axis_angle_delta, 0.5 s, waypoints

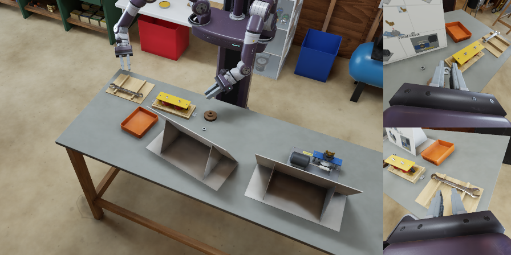R 467 -456 111, 67 46 -58, 57 -82 1, 23. L 507 51 146, 60 -60 -54, -71 -70 -1, 18. Base. Camera 1772 504 1452, -60 -26 -76, -40 91 1

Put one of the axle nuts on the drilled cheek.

right position: 0.0 0.0 0.0; rotation: -0.38 -0.55 0.75 0.1
left position: -0.1 0.0 0.0; gripper: 0.0
base: 0.7 -11.1 0.1
